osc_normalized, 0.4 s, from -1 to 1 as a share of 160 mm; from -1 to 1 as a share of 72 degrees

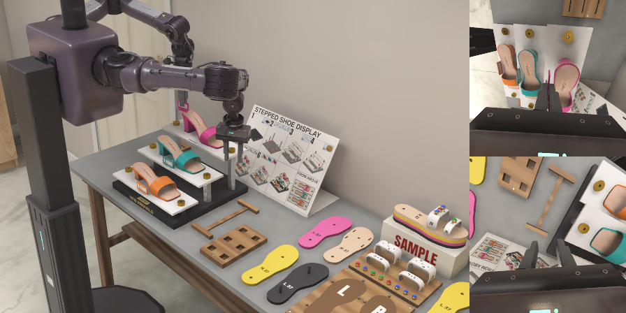R 406 -328 219, 0 0 -100, -51 86 0, 36. L 445 -11 313, -12 -10 -99, 99 0 -12, 2. Base. Camera -712 -1515 1106, 61 64 -48, 73 -69 1

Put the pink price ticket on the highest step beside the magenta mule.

[-0.001, -0.002, 0.000, 0.000, 0.000, 0.000, 0.35, -0.067, -0.451, -0.248, -0.023, 0.033, 0.000, 1.00, 0.000, 0.000, 0.000]
